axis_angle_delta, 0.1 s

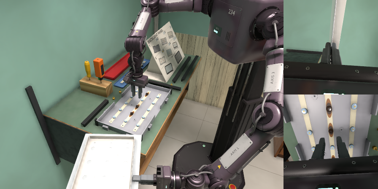R 494 -123 90, 0 0 -100, 74 -68 0, 26. L 627 335 67, 94 -33 0, 0 1 100, 1. Base. Camera 723 747 755, -23 -77 -59, -96 29 -1

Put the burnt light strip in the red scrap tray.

right position: 0.0 0.0 -0.8; rotation: -0.65 -0.53 -0.55 0.1
left position: 0.0 0.0 0.2; rotation: -0.29 -0.95 -0.09 0.7; gripper: 0.0
